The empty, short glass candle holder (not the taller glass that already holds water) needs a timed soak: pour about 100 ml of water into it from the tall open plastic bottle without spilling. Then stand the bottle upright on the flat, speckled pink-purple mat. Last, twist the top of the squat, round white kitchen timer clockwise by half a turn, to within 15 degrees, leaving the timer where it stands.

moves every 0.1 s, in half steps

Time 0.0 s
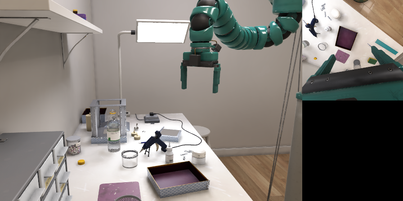C513 R544540460500600500577500436110e576482504

R503498500
R497496503502498501500
R489496506502494504500e490486505
R470496513503488508500e485476508
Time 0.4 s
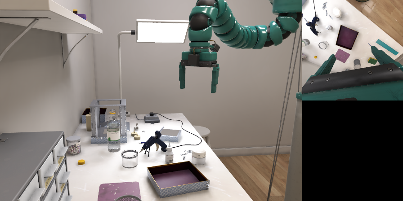C513 R542540461499600501579502439110e575481504

R450494523506480511500
R428492530510470516500
R409488540514462520500
R400486550517456523500e476484503
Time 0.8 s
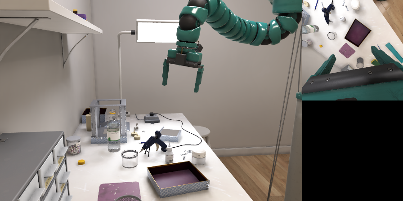C513 R525538468486599508590516459110e571474505

R394480556521452524500
R398486562524450524500
R397480569529450525500
R401478573533450523500
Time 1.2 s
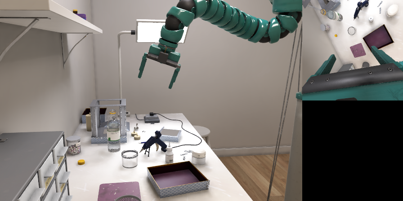C513 R506536479469594516594532492110e567468506

R407476575535448523500
R414472579540448524500
R424474583542450521500
R433472585547454520500
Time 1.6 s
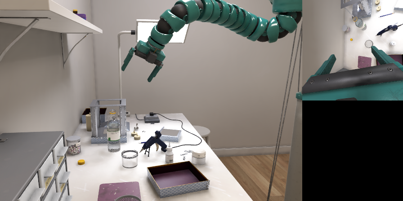C513 R485530498446580526581542541110e565467511

R440470589551456518500
R455472572542464516500
R476480548527478508500
R489486530519488506500
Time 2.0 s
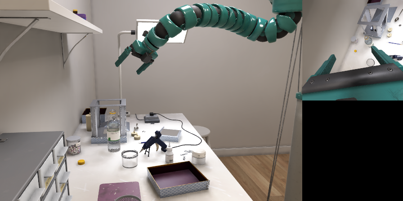C513 R477526511434567532566533567110e566471519

R492488525514490505500
R491488522514488505500
R493488526514490505500
R493490529514490505500e511656512
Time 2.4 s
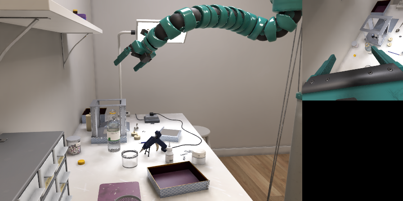C513 R474524515429562535560527575110e567471522

R494486534519488506500e520702499
R493476566526488507500e529708494
R489452621536492510500e537678495
R496460662545494510500e542662497
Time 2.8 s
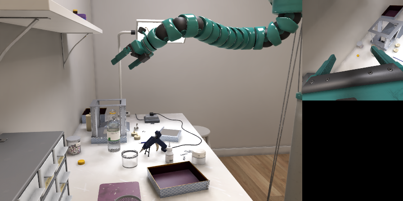C513 R471521508422556528547523585110e568489521

R502472683552496511500e545648497
R507484682552498508500e542626497
R513496658547500504500e535598496
R516502615536502502500e524566497
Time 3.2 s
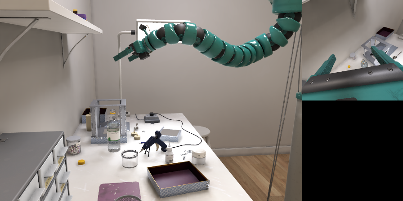C513 R470518532419545537543503590110e573506521

hold
hold
hold
hold
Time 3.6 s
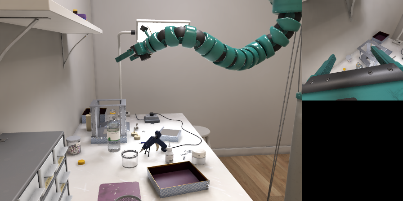C513 R471518534418543539543500590110e575510520

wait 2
R504496498
R507496498
hold
R506496500
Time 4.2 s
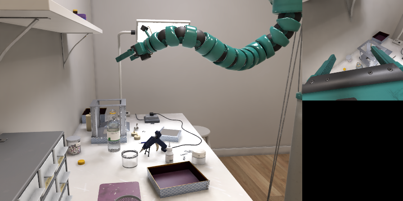C513 R471517534418542539543500590110e575510520

hold
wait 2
R503500500
R503506500e496510502
R503514500e496518502
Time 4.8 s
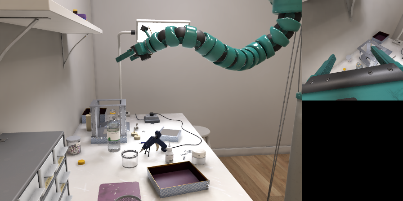C513 R471518534418542539543500590110e575510520

R504522501e496526502
R504530501e497534503
R504538501e497540503
R503544500e497544503
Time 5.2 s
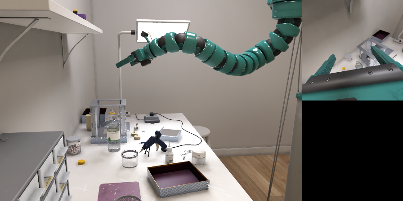C513 R471525534418542539543500590110e575517519

R503544500e499546502
R504544498e497546500
R504538501e497542503
R504536501e496540505
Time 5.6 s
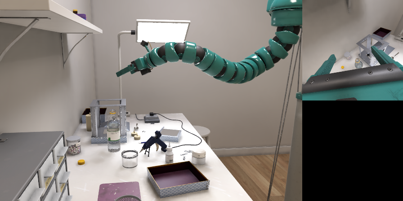C513 R471534534418542539543500590110e576526519

R504542501e496544505
R503544500e497546503
R503540500e497544503
R504538501e497542503
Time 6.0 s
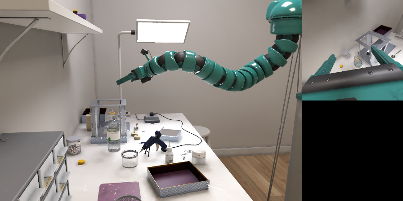C513 R471544534418542539543500590110e575535519

R504538501e497542503
R503540500e496544502
R503540500e496544502
R503538500e497542503
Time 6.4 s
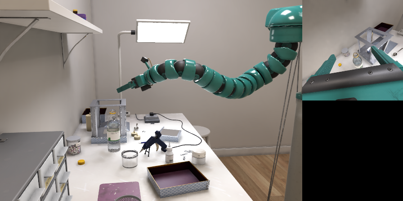C513 R471553534418542539543500590110e575545519

R504540501e497542503
R504536501e497540503
R503538500e497542503
R503540500e497542503
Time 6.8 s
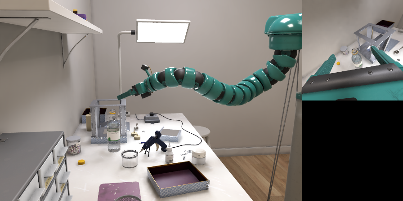C513 R471561534418542539543500590110e575553519

R503536500e497540503
R504536501e497540503
R503538500e497542503
R503540500e497544503
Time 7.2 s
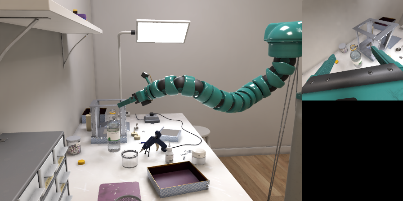C513 R471569534418542539543500590110e575562519

R503544500e497546503
R503542500e497546503
R503542500e497546503
R503542500e499546502
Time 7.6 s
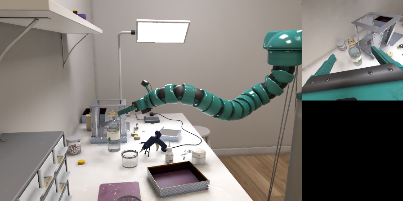C513 R471579534418542539543500590110e575571519

R504540501e497544503
R503538500e497544503
R503544500e497546503
R503540500e497544503
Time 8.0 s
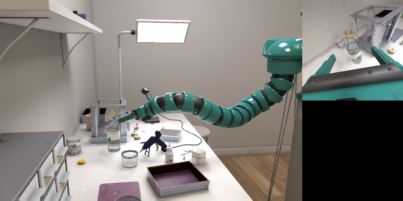C513 R471588534418542539543500590110e575580519

R504536501e497542503
R503532500e495540503
R503526500e495532503
R503516500e496522502
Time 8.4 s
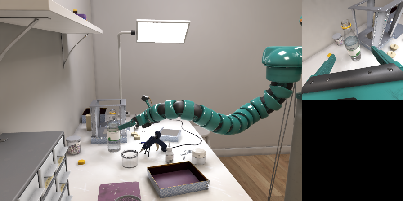C513 R471596534418543539543500590110e575588520

R503506500
R503502500
hold
hold
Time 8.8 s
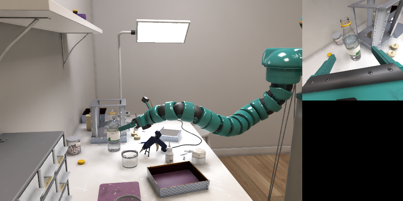C513 R471597534418542539543500590110e575590520

R495504503
R486508507e481510507
R471516515e467516511
R460520518502500501500e459514520
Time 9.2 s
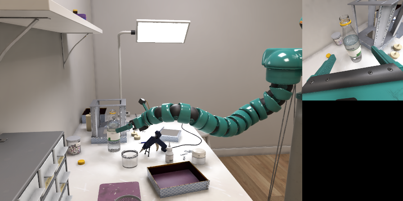C513 R467600536418542539543500590110e572591521

R452522524e454506531
R452526524
R453524526
R458520524
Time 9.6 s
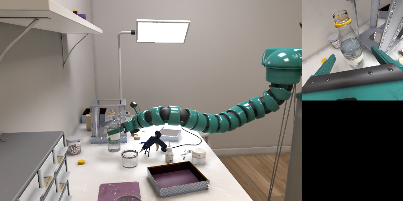C513 R456605541419542540544499590110e563591527

R466520521
R474512514
R485510511
R491504508
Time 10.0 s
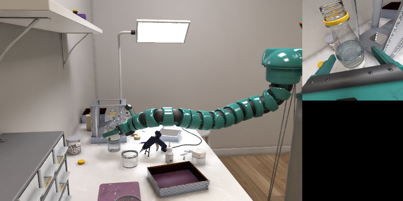C513 R451608544418542540544500590110e558589531

hold
hold
R503496500500500500500
R503496500500500500495
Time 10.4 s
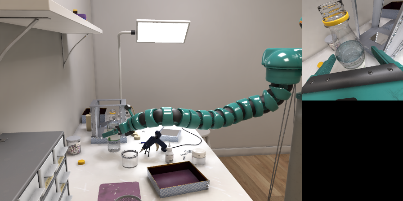C513 R450609544418542540544500590110e557589532

hold
hold
hold
R502498501500500500495
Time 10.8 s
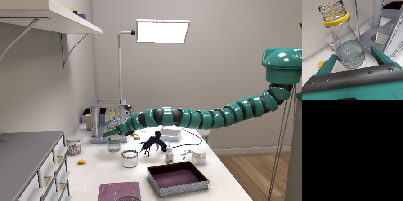C513 R450609544418542539543500590100e557588532

hold
R503496500500500500495
hold
R503496500500500500495
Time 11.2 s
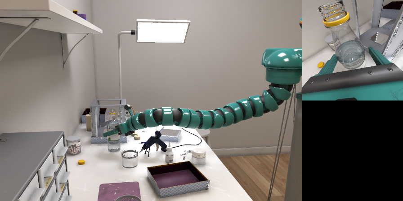C513 R450608544419542540544500590090e557588532

hold
R503498500500500500495
hold
R503496500500500500495
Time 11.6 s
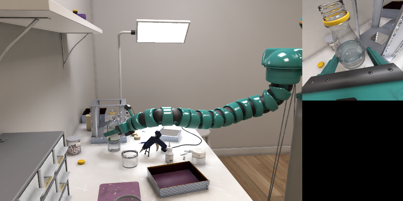C513 R450609544419543540544500590080e557588532

hold
R503496503499500502495
hold
R503498500500500500495
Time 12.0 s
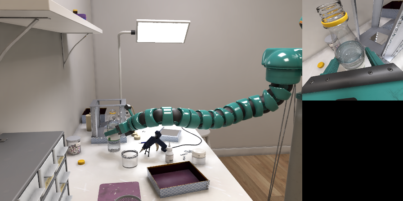C513 R450609544418542539544500590070e557588532

hold
R503496500502500501495
hold
R503498500500500500495
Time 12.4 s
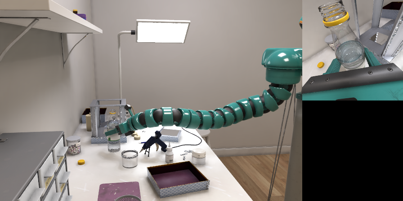C513 R450608544418542540544500590063e557589532

hold
R503498500500500500495
hold
R503494500500500500495
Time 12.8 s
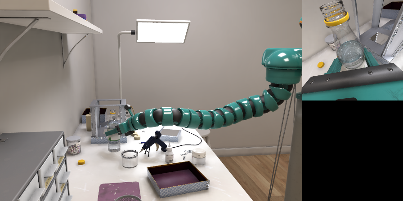C513 R450608544418542540544500590059e557588532

R503488500
R503474500500500500495
R503456500
R504444501499500502505
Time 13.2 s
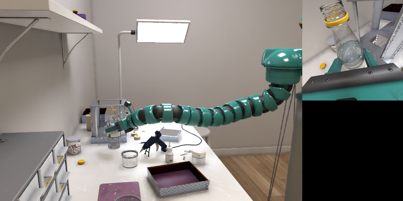C513 R450603544418542539543500590058e557585532

R504440501
R503446503502500501505
R503460500
R503474500
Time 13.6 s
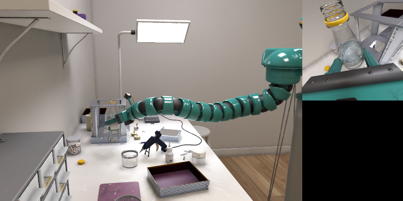C513 R450594544418542540543500590057e556578533

R503486500500500500505
hold
hold
hold
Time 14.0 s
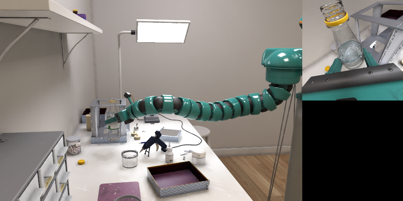C513 R450594544419542540544500590057e556577533

R505490491497500503505
R507484480493502505500
R514480457485504508500
R519478436478504510500
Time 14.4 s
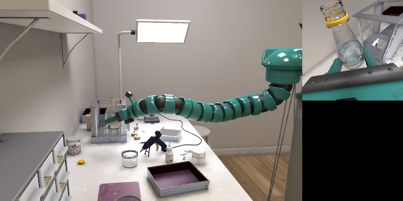C513 R452592538418542537545508589057e557577530

R525484418471504512500
R527488409470506513500
R528500405468506512500
R529504403468506512500
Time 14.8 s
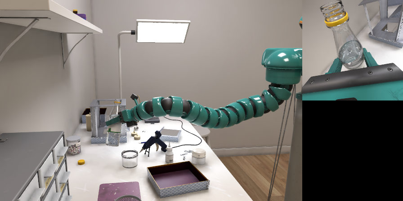C513 R456590521415543532546529584057e561580518

R530510406468506512500
R527514406468506512500
R524520406465506512500
R523524408464506511500
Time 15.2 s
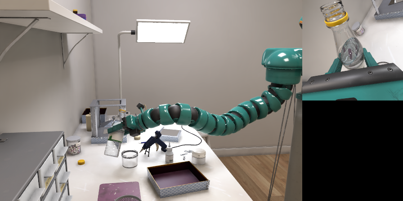C513 R461594501413542525546552572057e566585506

R520528417464508508500
R516530424464506508500
R511534433464506508500
R508538440464506508500
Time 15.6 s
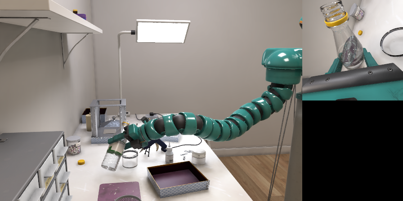C513 R463603483411543518545573551057e568589497

R501540453464506508500
R498540463464506508500
R493530481468508506500
R492518491472510505500
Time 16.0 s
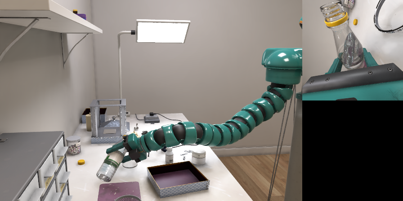C513 R462611477410542512544585529057e569594494

R491510498473510503500
R494510498475510504500
R494510500479510503500
R498508499482508503500
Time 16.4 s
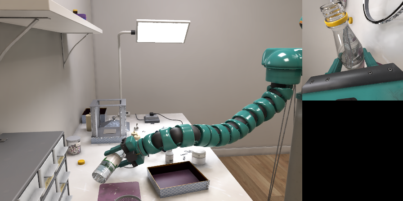C513 R460614476410542512544589513057e567595494

R497502503487506502500
R503502500493504502500
R503498500
hold
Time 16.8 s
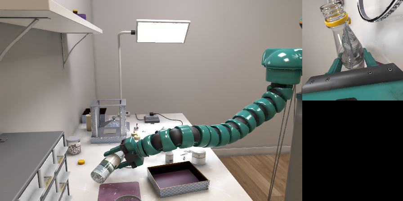C513 R460615476410542512543590506057e567595494

hold
hold
R503496500497500500500
hold
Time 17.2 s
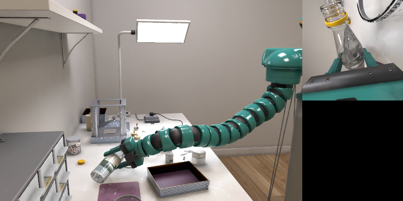C513 R459615476410542512543590506057e567595494

hold
hold
hold
hold
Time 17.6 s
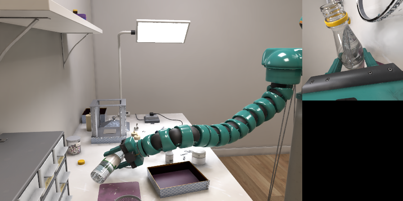C513 R459615476410543512543590506057e567595494

hold
R502496501496502502500
R500498503490504502500
R497498503487504502500
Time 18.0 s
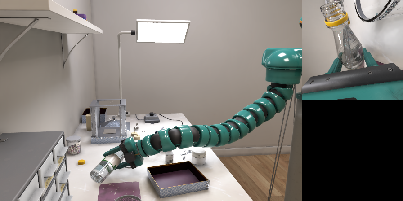C513 R459616476410543512543590501057e567595494

R499498502486506504500
R499494502487506502500
R500492500490504502500
R499488502492502503500
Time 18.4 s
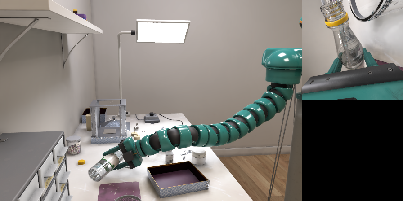C513 R458616477410542512542591492057e566594494

R500490500493502502500
R502492501496502502500
hold
R502492501496502502500
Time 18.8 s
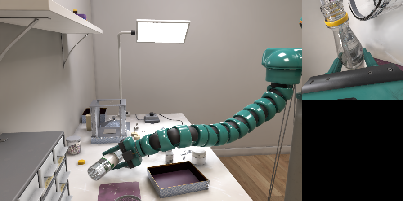C513 R458615477410542512541591490057e566594494

hold
hold
R503494500499500502500
R503492500
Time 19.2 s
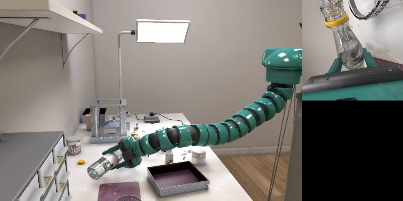C513 R458615477410542512541590488057e566594494

R503492500497500500500
hold
R503494503497502500500
R503494503
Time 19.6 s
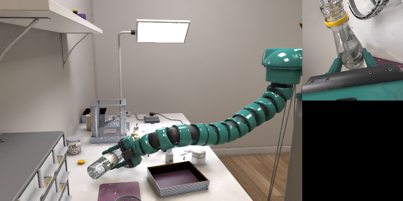C513 R458615477410543512541590486057e565593494

R502492501497500503500
R502492501497500503500
hold
R503494500497502500500
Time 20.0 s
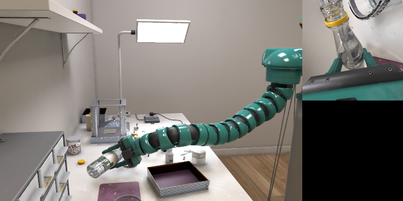C513 R457614477410542512540590485057e565593494

hold
hold
R503494500499500502500
R502492501
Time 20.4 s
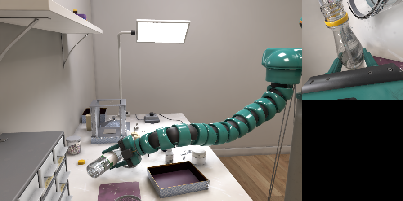C513 R457614477410542512540590484057e565593494

R503492500497500500500
hold
R503494503499502502500
R503494503497502503500
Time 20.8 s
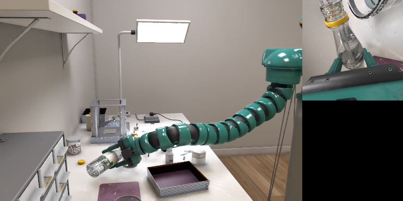C513 R457614477410542512540590483057e565593494

hold
R503494500
R502494501
R502494501497500500500
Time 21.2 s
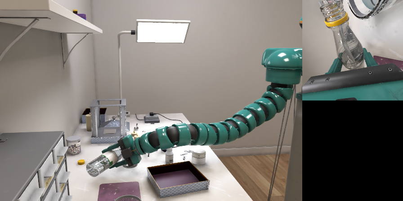C513 R457613477410542512540590482057e565593494

hold
R503494500497502500500
hold
R507498498506498500500
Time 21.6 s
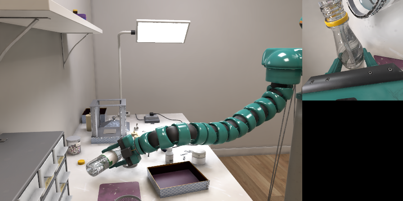C513 R457613477410543512540590480057e565592494

R508504497513492501500
R511508496523488499500
R513506498528488498500
R515496498531486498500
